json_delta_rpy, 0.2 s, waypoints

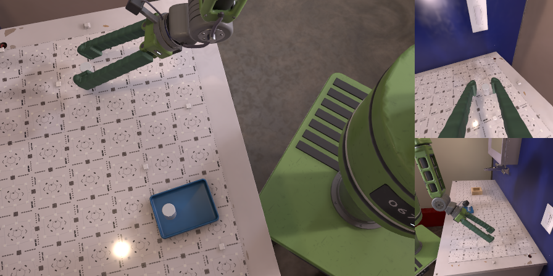R 266 -701 58, 40 -69 -60, -86 -51 1, 48. Camera 534 -245 889, -30 -17 -94, -53 85 1

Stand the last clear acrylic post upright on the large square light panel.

{"arm": {"position": {"x": 5.2, "y": 35.8, "z": 28.5}, "rotation": {"roll": 0.2, "pitch": -0.2, "yaw": 2.3}}}
